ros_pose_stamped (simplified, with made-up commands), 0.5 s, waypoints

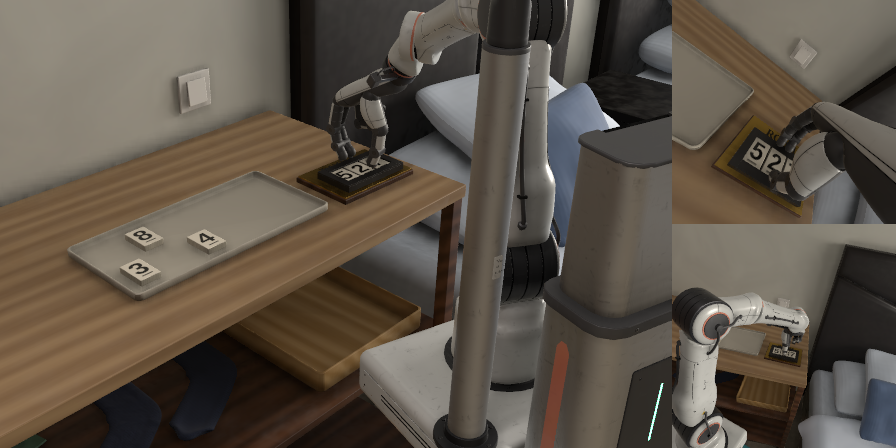R 598 -64 57, -3 -1 -100, 96 28 -3, 47, tips 21 33 176, 33 102 178, 9 102 177, -14 57 92, -30 56 83. Base. Camera -770 776 785, 76 -44 -48, -49 -87 1
pose: {position: {x: 0.5979, y: -0.0642, z: 0.0571}, orientation: {x: -0.599, y: -0.800, z: 0.013, w: 0.011}}
gripper: {position: 0.0472}
thumb: {thumb_x: 0.0214, thumb_y: 0.0333, thumb_z: 0.1757}
index: {index_x: 0.0330, index_y: 0.1018, index_z: 0.1778}
middle: {middle_x: 0.0090, middle_y: 0.1017, middle_z: 0.1774}
ring: {ring_x: -0.0140, ring_y: 0.0574, ring_z: 0.0920}
little: {little_x: -0.0303, little_y: 0.0559, little_z: 0.0831}
base: {forward: 0.0000, left: 0.0000, turn_left: 0.000}

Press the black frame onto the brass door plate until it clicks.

pose: {position: {x: 0.5973, y: -0.0642, z: 0.0462}, orientation: {x: -0.599, y: -0.800, z: 0.013, w: 0.011}}
gripper: {position: 0.0542}
thumb: {thumb_x: 0.0213, thumb_y: 0.0284, thumb_z: 0.1763}
index: {index_x: 0.0328, index_y: 0.1040, index_z: 0.1779}
middle: {middle_x: 0.0090, middle_y: 0.1042, middle_z: 0.1787}
ring: {ring_x: -0.0140, ring_y: 0.0570, ring_z: 0.0940}
little: {little_x: -0.0298, little_y: 0.0554, little_z: 0.0851}
base: {forward: 0.0000, left: 0.0001, turn_left: 0.000}
